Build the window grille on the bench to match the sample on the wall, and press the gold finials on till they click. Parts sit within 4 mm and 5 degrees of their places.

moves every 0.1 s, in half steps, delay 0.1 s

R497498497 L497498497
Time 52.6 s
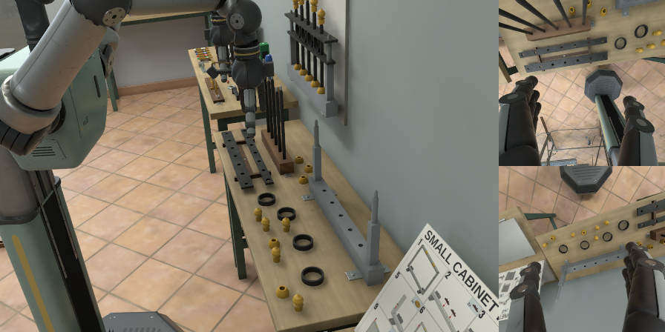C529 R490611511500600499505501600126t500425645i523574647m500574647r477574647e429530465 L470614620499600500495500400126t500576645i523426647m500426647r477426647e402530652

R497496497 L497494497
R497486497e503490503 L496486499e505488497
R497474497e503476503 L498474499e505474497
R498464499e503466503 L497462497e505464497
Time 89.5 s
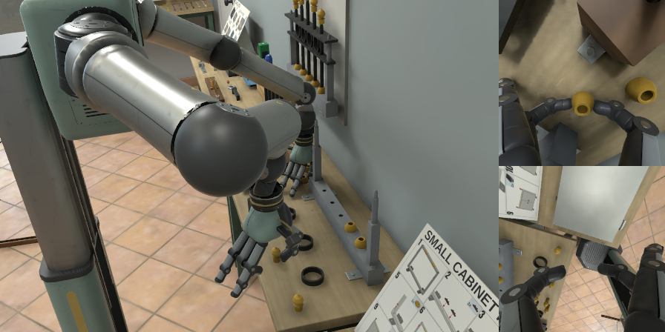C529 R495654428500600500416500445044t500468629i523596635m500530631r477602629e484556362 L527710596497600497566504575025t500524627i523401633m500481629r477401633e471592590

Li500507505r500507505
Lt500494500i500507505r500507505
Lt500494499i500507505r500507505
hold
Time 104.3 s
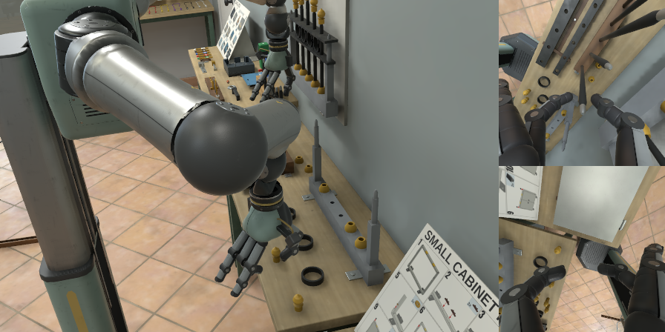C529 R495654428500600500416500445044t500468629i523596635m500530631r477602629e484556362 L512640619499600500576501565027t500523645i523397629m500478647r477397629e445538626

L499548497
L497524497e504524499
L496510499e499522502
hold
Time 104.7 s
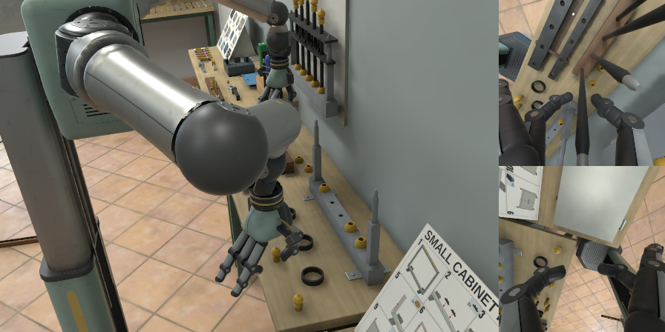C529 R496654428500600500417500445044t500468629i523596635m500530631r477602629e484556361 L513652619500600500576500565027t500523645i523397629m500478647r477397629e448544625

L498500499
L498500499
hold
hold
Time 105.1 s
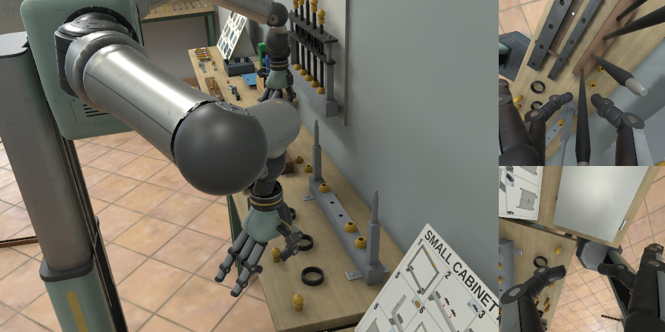C529 R495654428500600500416500445044t500468629i523596635m500530631r477602629e484556362 L513653619500600500576500565027t500523645i523397629m500478647r477397629e448545625

hold
L496500499
L496502499
L498502499
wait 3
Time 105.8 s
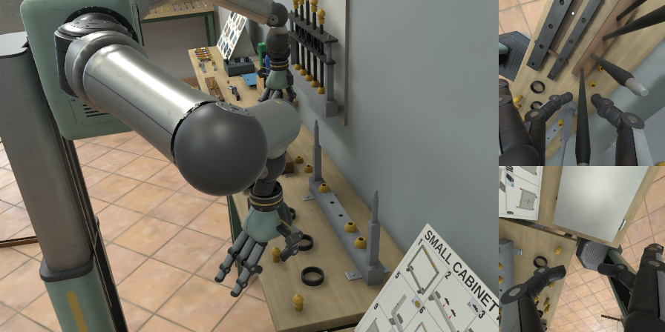C529 R495654428500600500416500445044t500468629i523596635m500530631r477602629e484556362 L513653619500600500576500565027t500523645i523397629m500478647r477397629e448545625

L496502499t500497500m500504500
L496504499t500496500m500505500
Lt500496500m500505500
Lt500496500m500505500
Lt500496500m500505500
Lt500496500m500505500
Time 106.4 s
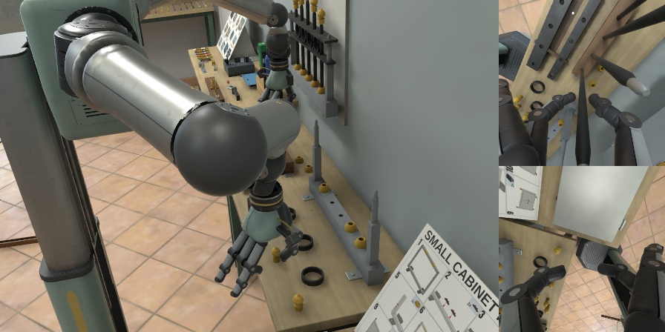C529 R495654428500600500416500445044t500468629i523596635m500530631r477602629e484556362 L513653618500600500576500565018t500519645i523397629m500483647r477397629e448545625

Lt500496500m500506500
Lt500496501m500506500
Lt500496500m500501499
Lt500495498i500501501m500509496r500501501
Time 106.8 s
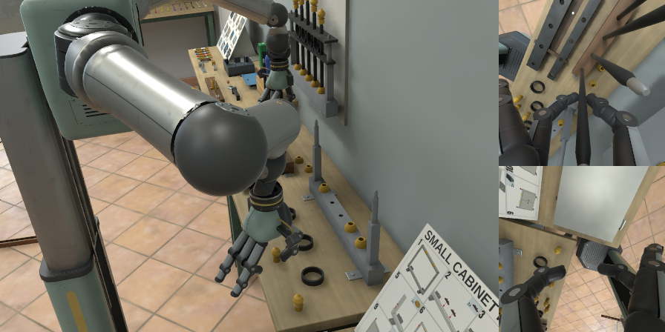C529 R495654428500600500416500445044t500468629i523596635m500530631r477602629e484556362 L513653618500600500576500565009t500515645i523397629m500488648r477397629e448545625

Lt500484492i500505504m500527485r500505504
Lt500474485i500506505m500540473r500506505
Lt500471482i500506505m500543468r500506505
Li500506505r500506505
Li500506505r500506505
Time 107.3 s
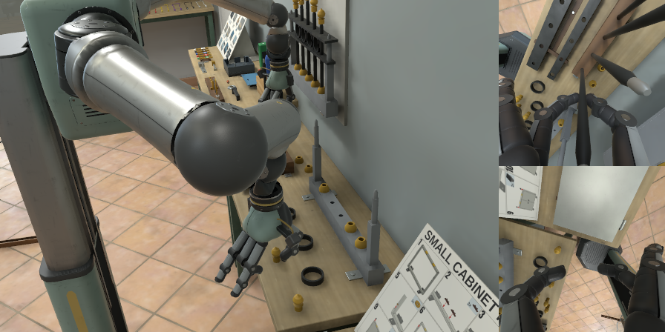C529 R495654428500600500416500445044t500468629i523596635m500530631r477602629e484556362 L513653618500600500576500565005t500513644i523402633m500491646r477402633e448545625

Lt500472483i500507505r500507505
Li500507504r500507505
hold
Li500506504r500504503
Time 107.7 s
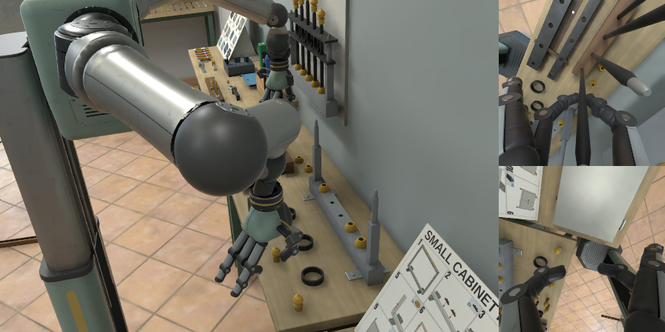C529 R495654428500600500417500445044t500468629i523596635m500530631r477602629e484556362 L513653618500600500576500565004t500513644i523410639m500491646r477410639e448545625

Li500507504r500502501
L497500501
L497490501i500503502m500542469r500499499
L496476501i500503501
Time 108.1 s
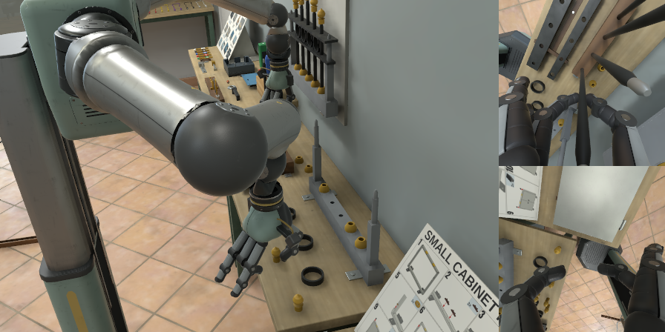C529 R495654428500600500416500445044t500468629i523596635m500530631r477602629e484556362 L513653618500600499576500565004t500513644i523417643m500491646r477415643e448545625

L498452499t500474485m500539473
L498434499t500472483i500501500m500542469
L497410497i500502501
L495394496i500502501
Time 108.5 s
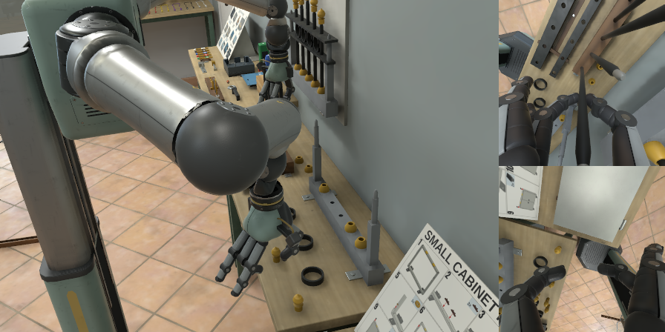C529 R496654428500600500417500445044t500468629i523596635m500530631r477602629e484556361 L513645619500600499576500565004t500513644i523420644m500490646r477416643e445542626

L493390483500496500500e488450498
L485398468500490500500e489442495
L477408447500484500500e490444493
L474422429499480502500e495444488
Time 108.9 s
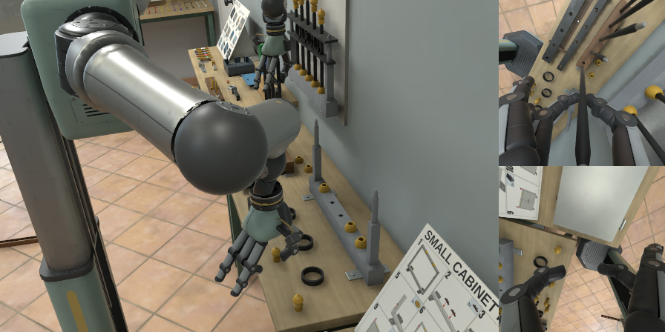C529 R495654428500600500416500445044t500468629i523596635m500530631r477602629e484556361 L511622616501600500573500568004t500513644i523422645m500491646r477416643e440532627

L484446411499474502500e515448479
L498472399499470502500e535464473
L512492395499468502500e554480468
L520504393500466500500e566490462
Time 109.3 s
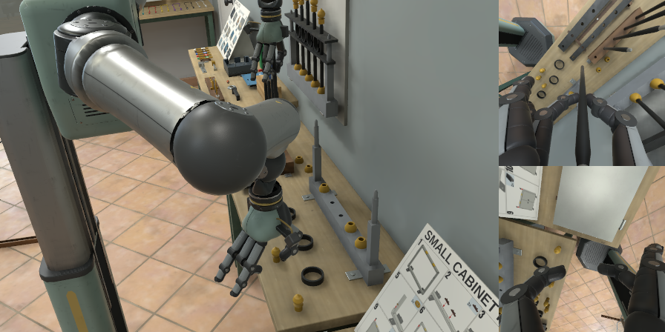C529 R495654428500600500416500445044t500468629i523596635m500530631r477602629e484556362 L508611597500600500559500581004t500513644i523422645m500491646r477416643e442522623

L524508394500466500500e569494459
L522510394498466499500e569492452
L520508393498466499500e566480443
L518506395498466499500e566482437
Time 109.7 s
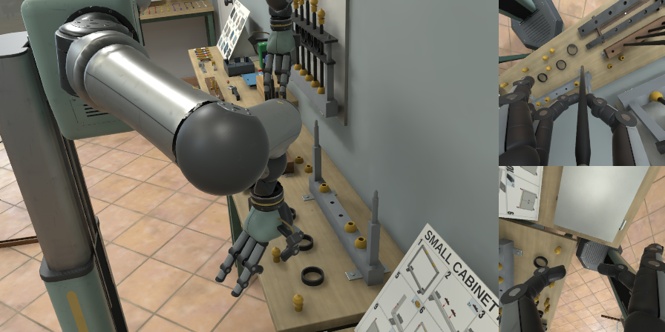C529 R496654428500600500417500445044t500468629i523596635m500530631r477602629e484556362 L514613574500600501536500593004t500513644i523422645m500491646r477416643e456519615

L520506395498466499500e566496437
L522508396498466499500e566506435
L522510396498466499500e564510430
L522510396498468499500e561514425
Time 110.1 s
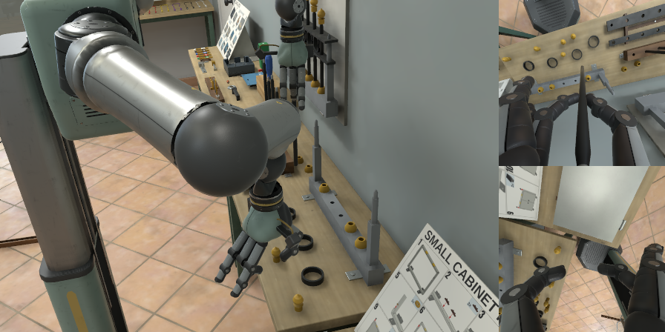C529 R495654428500600500416500445044t500468629i523596635m500530631r477602629e484556362 L519615551500600500511500599004t500513644i523422645m500491646r477416643e471517601

L521510398500468500500e558518422
L523512405500470500500e552518420
L528524417499478497500e545522424
L531532432499488497500
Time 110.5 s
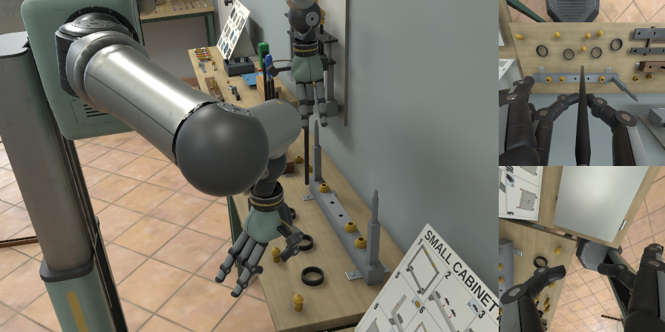C529 R496654428500600500416500445044t500468629i523596635m500530631r477602629e484556362 L525618528499600501487499599004t500513644i523422645m500491646r477416643e484521584

L534540445
L534542456
L527534468
L517522478
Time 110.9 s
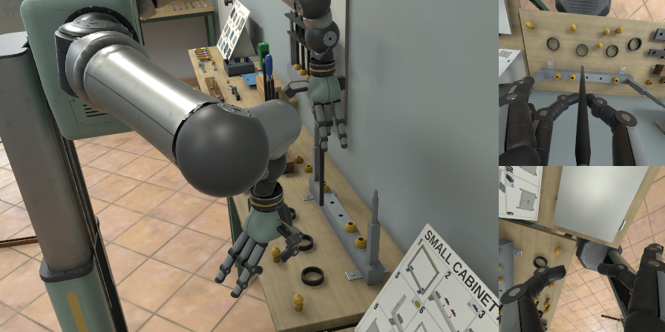C529 R496654428500600500416500445044t500468629i523596635m500530631r477602629e484556362 L533627515499600500481500598004t500513644i523422645m500491646r477416643e491527569

L507508492
hold
L497496503
hold
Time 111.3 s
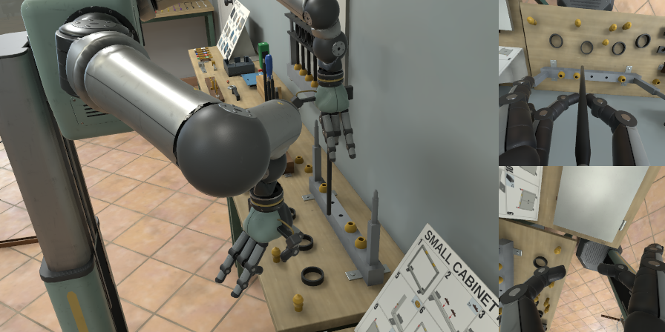C529 R495654428500600500417500445044t500468629i523596635m500530631r477602629e484556362 L536631512500600500481500598004t500513644i523422645m500491646r477416643e493530565

hold
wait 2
L497496503
hold
hold
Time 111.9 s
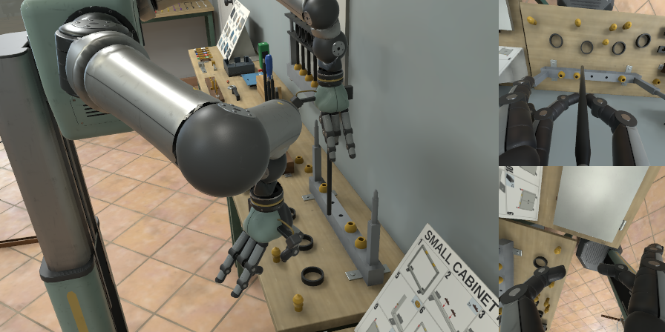C529 R496654428500600500416500445044t500468629i523596635m500530631r477602629e484556362 L536630512500600500482500598004t500513644i523422645m500491646r477416643e493530566

hold
L518496491
L541498481
L551500484
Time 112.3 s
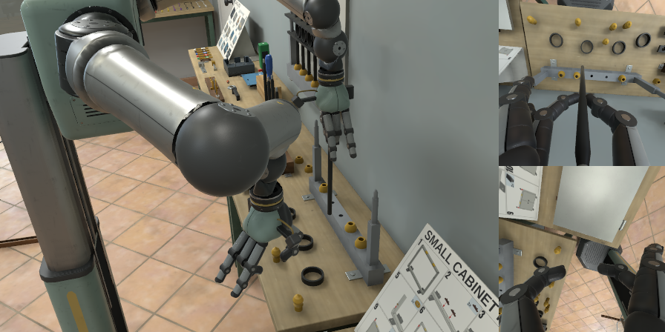C529 R495654428500600500416500445044t500468629i523596635m500530631r477602629e484556362 L538630511500600500481500598004t500513644i523422645m500491646r477416643e493530564

L550502494499500497500
L533510502
L515518507
L503516505
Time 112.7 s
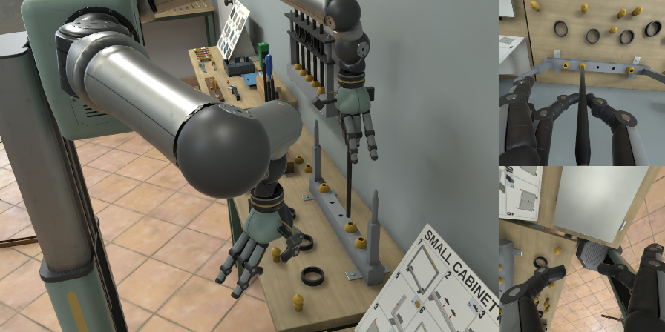C529 R496655428500600500416500445044t500468629i523596635m500530631r477602629e484556362 L549632509500600500481500598004t500513644i523422645m500491646r477416643e495533556

L497512503
hold
L497500501
hold
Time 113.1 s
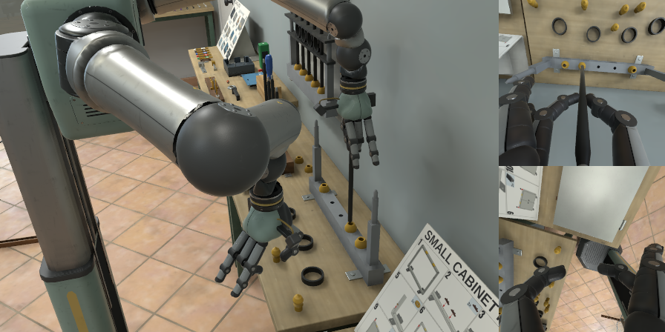C529 R496654428500600500417500445044t500468629i523596635m500530631r477602629e484556362 L549635510501600499481501598004t500513644i523422645m500491646r477416643e495536555

hold
hold
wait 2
L495494503
hold
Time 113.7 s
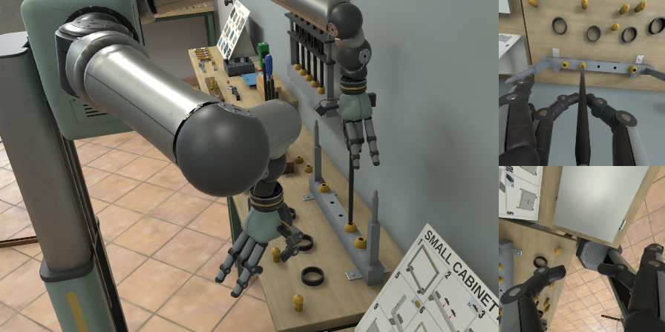C529 R496654428500600500417500445044t500468629i523596635m500530631r477602629e484556362 L550636510501600500481501598004t500513644i523422645m500491646r477416643e495536555

hold
hold
L497500501
L497504501
L496508501
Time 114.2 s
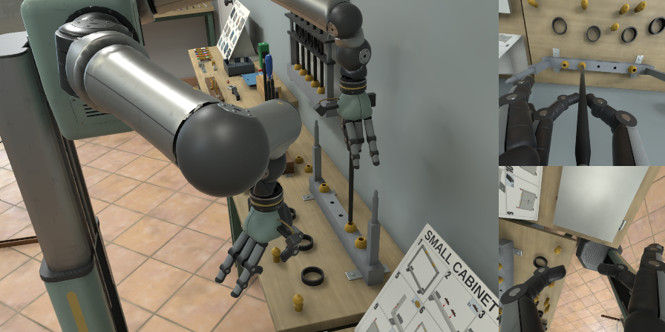C529 R496654428500600500416500445044t500468629i523596635m500530631r477602629e484556362 L550636510501600500481501598004t500513644i523422645m500491646r477416643e495536555

L495510503
L497506503
hold
L496498501
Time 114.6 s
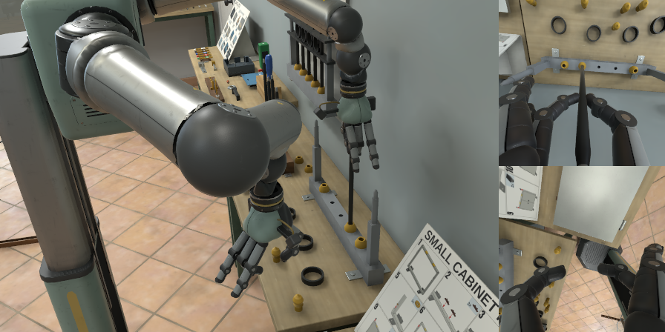C529 R496654428500600500416500445044t500468629i523596635m500530631r477602629e484556362 L550638510501600500481501598004t500513644i523422645m500491646r477416643e496537555

hold
Lt500471482m500541470
hold
L496500501
L496506501
L496510499e502506488
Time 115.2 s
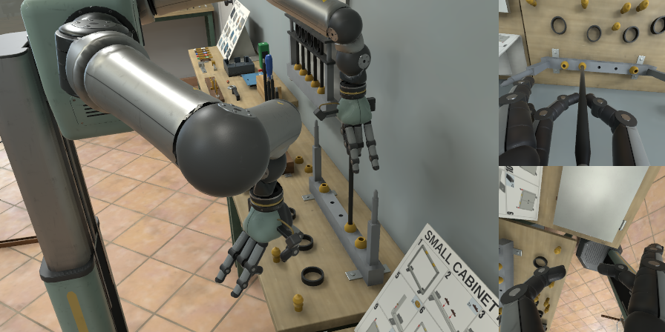C529 R496654428500600500417500445044t500468629i523596635m500530631r477602629e484556362 L549639509501600500481501598004t500513644i523422645m500491646r477416643e496537555

L496510499e502506488
L496510501e501506490
L495514503
L497510503
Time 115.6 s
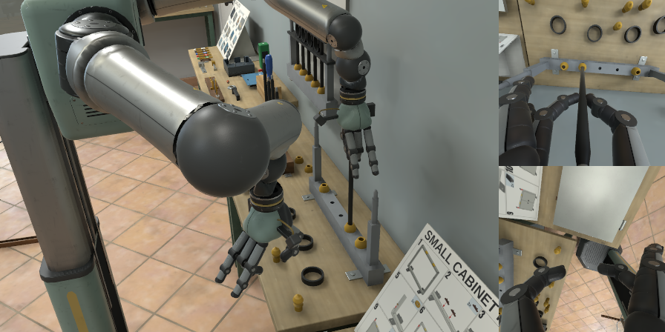C529 R496655428500600500417500445044t500468629i523596635m500530631r477602629e484556362 L549642509501600500482500598004t500513644i523422645m500491646r477416643e496538554

hold
hold
L496496501
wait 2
L495512503
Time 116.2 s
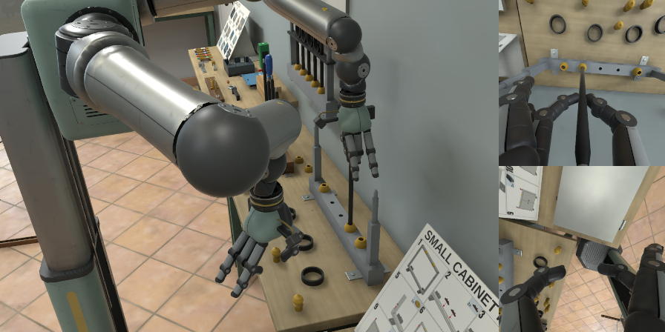C529 R496654428500600500417500445044t500468629i523596635m500530631r477602629e484556362 L549643509501600500481501598004t500513644i523422645m500491646r477415643e496539554

L495530503
L497538501
L497534501
L497526503
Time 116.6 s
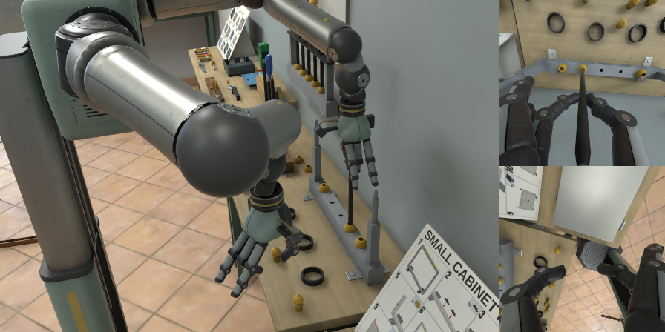C529 R496654428500600500416500445044t500468629i523596635m500530631r477602629e484556362 L549650509501600500481501598004t500513644i523422645m500491646r477415643e496543553

L495518503
L496508501
hold
hold
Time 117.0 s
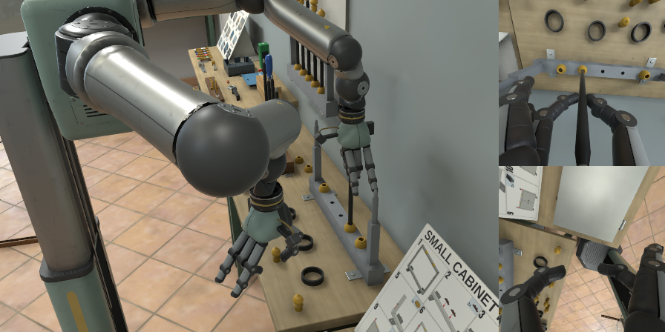C529 R495654428500600500417500445044t500468629i523596635m500530631r477602629e484556362 L549653509501600500481501598004t500513644i523422645m500491646r477415643e496547552

hold
L497498501
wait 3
Lt500482491m500527485r500497498
Lt500497499m500505498r500499500
Lt500501500m500499500
hold
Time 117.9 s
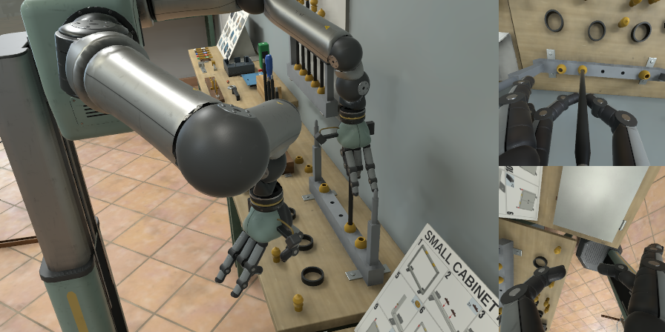C529 R495654428500600500417500445044t500468629i523596635m500530631r477602629e484556362 L549653509501600500481501598006t500514644i523422645m500490646r477416643e496547552

Lt500500499
Lt500500499m500500499r500501501
Lt500504499i500497499m500496499r500499499
Lt500509500i500487493m500490500r500491494
Lt500511500i500484490m500490500r500493495
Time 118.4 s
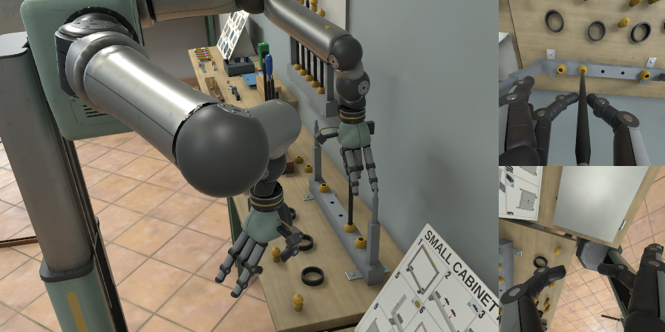C529 R496654428500600500416500445044t500468629i523596635m500530631r477602629e484556362 L549653509501600500481501598011t500516644i523421645m500488646r477415643e496547552

Lt500506501i500483489m500493501r500486490
Lt500502501i500487491r500492494
Li500491493r500492494
Lt500499500r500494495
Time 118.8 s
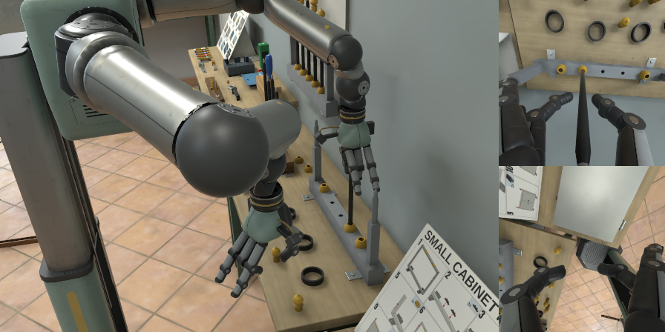C529 R495654428500600500416500445044t500468629i523596635m500530631r477602629e484556362 L549653509501600500481501598028t500524645i523403634m500478647r477404635e496547552

Lt500499500i500498498r500495495
Li500496496
Li500496496r500497497
L497492503
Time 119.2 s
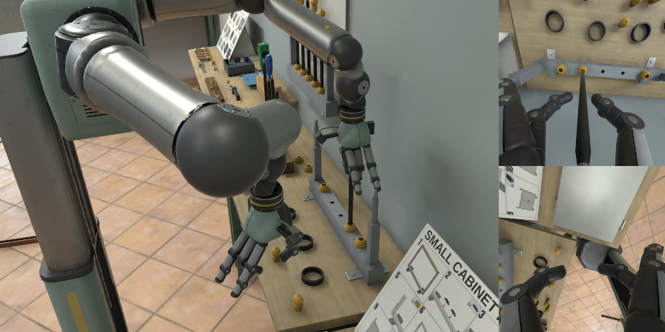C529 R495654428500600500417500445044t500468629i523596635m500530631r477602629e484556362 L549653509501600499481501598028t500524645i523401632m500478647r477401632e496547552

L497472503r500496496
L495450503r500496496
L496430501
L497418501
